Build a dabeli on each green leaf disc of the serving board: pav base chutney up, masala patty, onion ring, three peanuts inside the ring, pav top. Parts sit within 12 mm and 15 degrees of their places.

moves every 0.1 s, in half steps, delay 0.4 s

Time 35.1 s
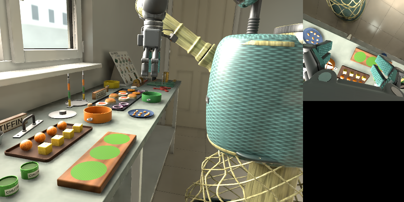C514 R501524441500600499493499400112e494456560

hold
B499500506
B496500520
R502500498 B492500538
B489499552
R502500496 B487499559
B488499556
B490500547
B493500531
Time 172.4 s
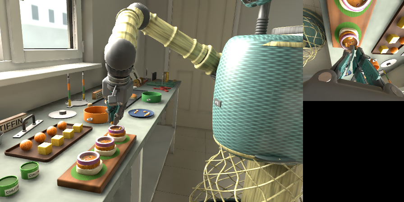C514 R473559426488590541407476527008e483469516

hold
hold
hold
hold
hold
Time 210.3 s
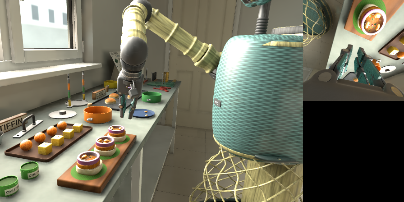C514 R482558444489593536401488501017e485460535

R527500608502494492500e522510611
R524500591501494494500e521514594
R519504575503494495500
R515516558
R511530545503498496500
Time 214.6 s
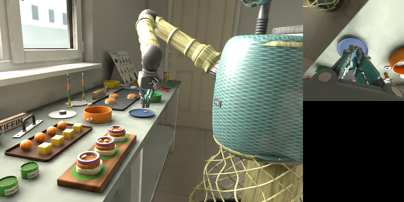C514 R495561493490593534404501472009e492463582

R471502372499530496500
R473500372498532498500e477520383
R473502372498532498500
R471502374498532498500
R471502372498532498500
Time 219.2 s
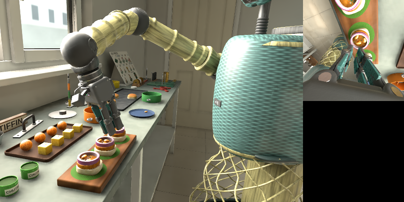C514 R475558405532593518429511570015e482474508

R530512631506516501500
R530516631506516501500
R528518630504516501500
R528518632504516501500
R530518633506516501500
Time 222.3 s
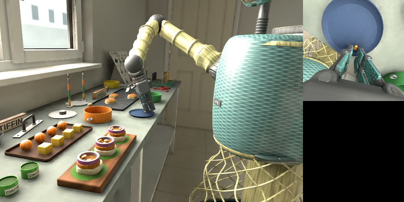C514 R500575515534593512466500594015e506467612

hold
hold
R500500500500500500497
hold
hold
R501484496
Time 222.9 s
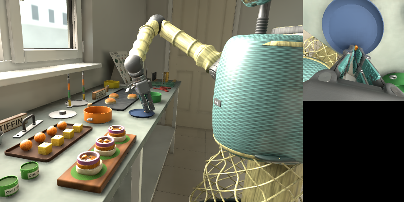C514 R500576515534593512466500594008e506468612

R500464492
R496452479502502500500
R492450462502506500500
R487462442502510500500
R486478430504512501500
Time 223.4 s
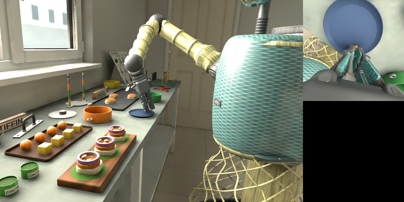C514 R500573515534593512466500594008e507467612

R480486410504516501500
R476490391504518501500
R474492378506522501500e454482384
R473492374506524501500
R473492374504526501500
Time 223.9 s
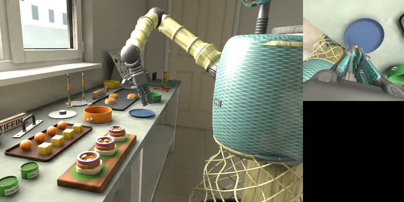C514 R497563501534593512473498596008e505459602

R473492374504526501500
R473492372506528501500
R473492372506528501500
R473492374506528501500
R473494374506528501500e483518392
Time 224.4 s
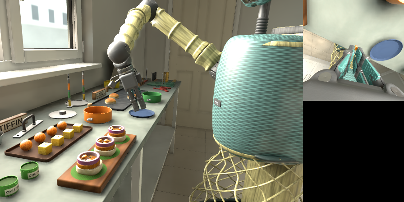C514 R489561465536593509497491600008e492454564

R471496374504528499500e472544406
R471500374504528499500e464566415
R471502374504528499500e471566410
R471500372504528499500e478566408
R473500372504526499500e485566403
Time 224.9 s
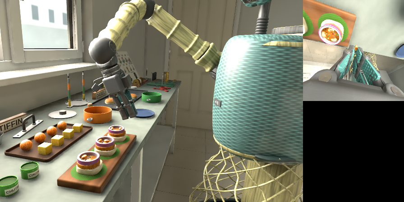C514 R482559434538592507520485597008e488455538

R472502376504524499500e490572402
R473502384504522499500e495574407
R475500395502520500500e499570414
R479500414502516500500e503562427
R484502431502512500500e509546438
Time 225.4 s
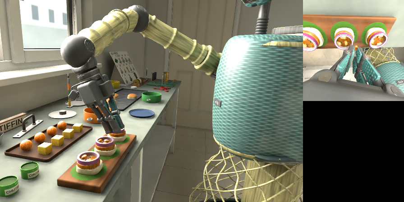C514 R474558396542591501544479587008e481476507

R487502452500508500500e507532456
R492502470500506500500e505524476
R495500487e502514492
hold
hold
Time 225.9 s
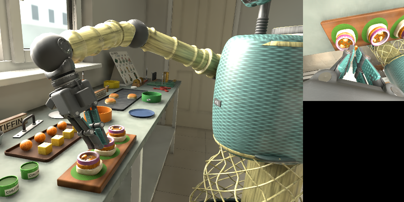C514 R469559374543590499554475580008e483491487

hold
hold
R500506500
R500512500
R500514500
R500512500
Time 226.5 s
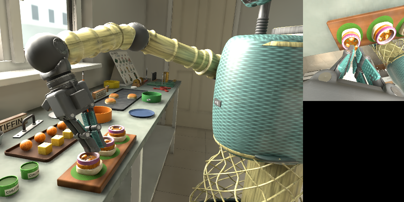C514 R468559373543590498556476579008e483493486

R500506500
R500504500500500500505
hold
R500500500
hold
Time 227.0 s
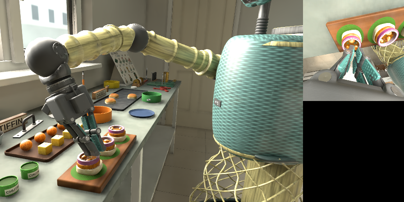C514 R468561373543590498556476579008e483494486

hold
hold
R499482504
R500464510500500502500
R497454526499502504500
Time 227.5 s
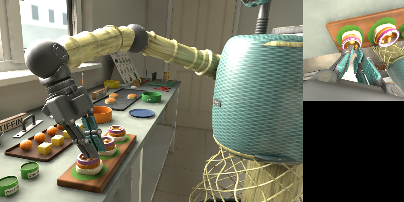C514 R468562373543590498556476579013e483494486

R495456544501502506540
R489466561500502508540
R489480575501502515540
R486490597501502523540
R483492613502502531500
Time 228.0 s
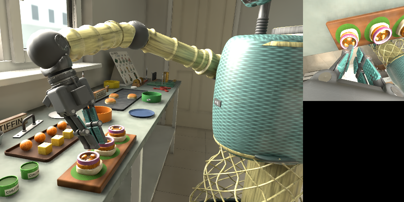C514 R468554377541591497557477579013e482487492

R481490623503504533500
R482492627505506534500
R482492627505508527500
R482492627504510521500
R480494627503510513500e520468610
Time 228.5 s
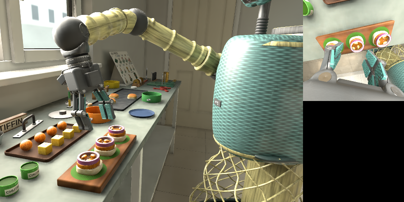C514 R464550401521598497562489578067e482469519

R482494627503510507500e516484611
R482496627502510500500
R484498627502512498500
R484500627502512498500
R482498625502510500500
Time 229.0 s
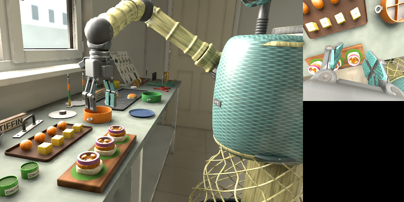C514 R459549436500600499569501572067e488456551

R483498623502510498500
R484498619502510498500e530516600
R484504607502510498500
R486510597502508498500
R486522597500508498500
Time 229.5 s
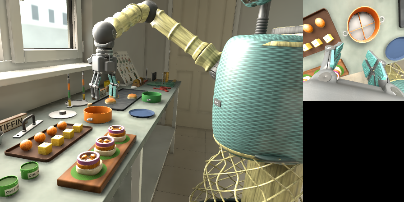C514 R455548470499600499576501565067e496456581

R486530607501510496500
R484536617499510496500e533544588
R484538619499510496500e537550589
R486540620500508498500e542548584
R486538618502508500500e545544579
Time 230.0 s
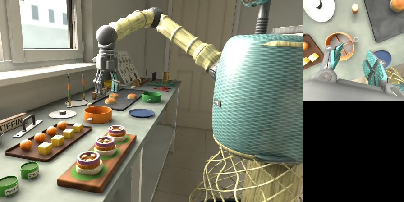C514 R452551496500600499581500559067e503461600

R486534609504508503500e543540568
R488530598504506503500
R490526580504504503500
R491522563504504503500
R493514543504504503500
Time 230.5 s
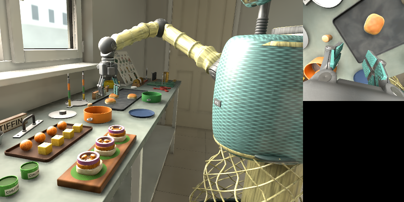C514 R448562528503600498586499551067e514473624

R496508528
R499502514
R499500504
hold
hold
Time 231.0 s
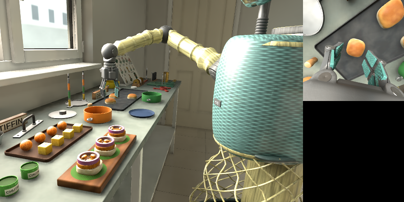C514 R445569550501600500588500547067e523482636

hold
hold
hold
hold
R501500496
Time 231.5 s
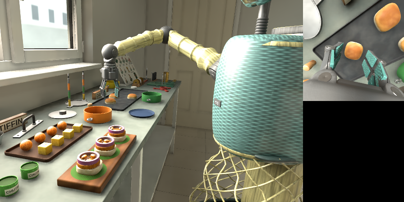C514 R445569551500600500588500547067e523482637

hold
R500498498
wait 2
Re501490496
Re501466484
Re505444475
Re505434466
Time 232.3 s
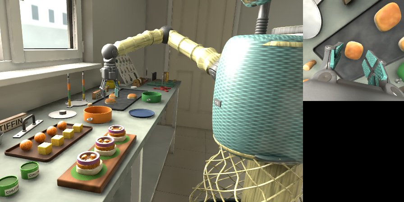C514 R445569551500600500588500547067e523481636

Re506432462
Re506432460
Re505432456
R500498500e504432450
Re505434446
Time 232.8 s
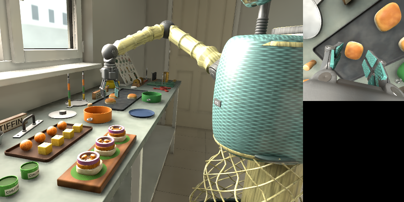C514 R445569550500600500588500547067e524468629

Re503436444
Re502438439
Re503440437
Re503444435
Re502448433
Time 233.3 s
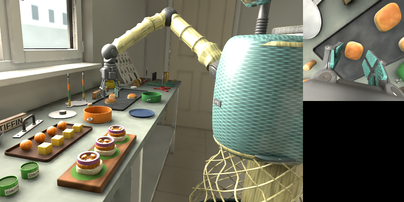C514 R445569551500600500588500547067e525453619

Re502452433
Re502456433
Re500460433
Re500464433
Re500468433
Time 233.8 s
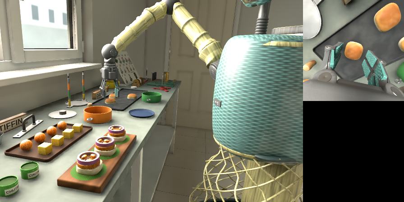C514 R445569551500600500588500547067e525438602

Re500470433
Re500474433
Re499478434
Re499480436
R500498500e499486457
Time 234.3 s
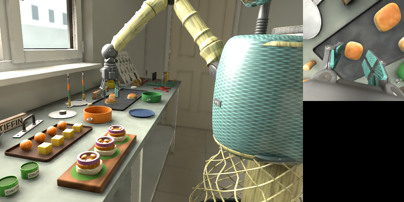C514 R445569550500600500588500547067e525426580

Re500494482
hold
hold
hold
R502514500e494510517
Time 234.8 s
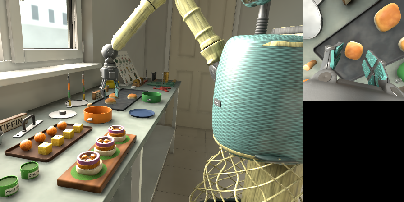C514 R445569550500600500588500547067e524422567

R504528501500498502500e485520532
R502534502e483520531
R502528500500500500500e483518523
R502516498e490514518
R500508498e496510518
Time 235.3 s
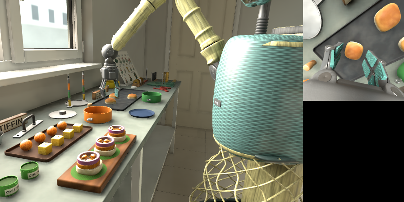C514 R446571551500600500588500548067e523424570

Re498506512
hold
hold
R500498500500500500478
R500500500
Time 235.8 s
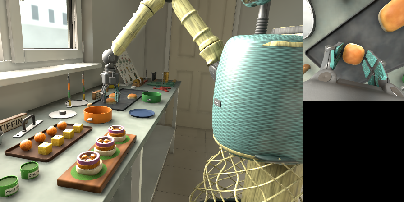C514 R446576551500600500588500548067e520428575

hold
hold
hold
hold
hold
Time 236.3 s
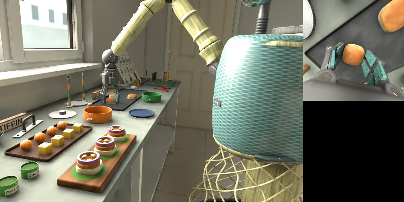C514 R446576551500600500588500548055e520428575

hold
R502482498e513498517
R504462493500498500500e527496538
R506436483e537498561
R506422469500496500500e541500568
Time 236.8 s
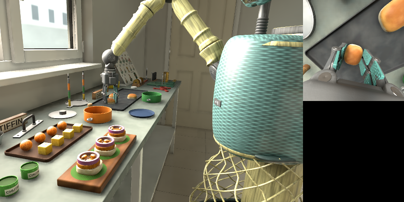C514 R446576551500600500588500548047e520428575

R510418449500492500500e537490536
R516426430500488500500e528482502
R519440410500484500500e510492500
R523458399500482500500e496500491
R525478391498480498500e485496464
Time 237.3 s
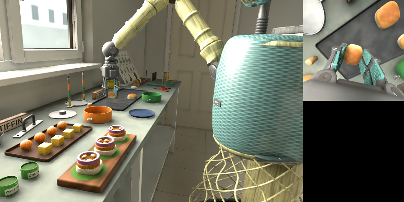C514 R447564547500600500587500550047e528427586

R527492379498476498500e469504463
R529498369500474500500e458514467
R529500371498472500500e459510453
R531500372498472500500e465504434
R531500368498472500500e467502424
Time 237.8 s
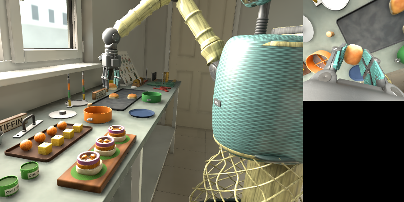C514 R452550523500600500578500562047e530424583

R529506367498472500500
R528512373498472500500
R528518373498472500500
R529520371498472500500
R529522369498474500500
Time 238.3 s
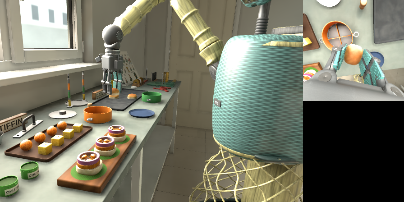C514 R461549485500600501558499581047e519425562

R528522373498474500500e471522404
R527520381498476500500e478522408
R525518391498480500500e480524416
R521516408498484500500e486524430
R517512428498488500500e489520445
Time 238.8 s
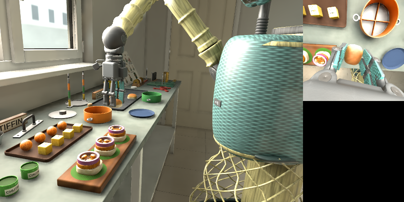C514 R468553454500600501538499593047e511429542

R512510449498492500500e492514462
R507504467
R503504484498498500500
hold
hold
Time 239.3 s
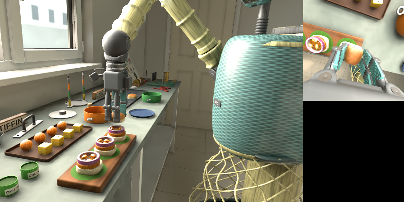C514 R474558425500600501520499598047e507435519

hold
hold
hold
hold
R500500502
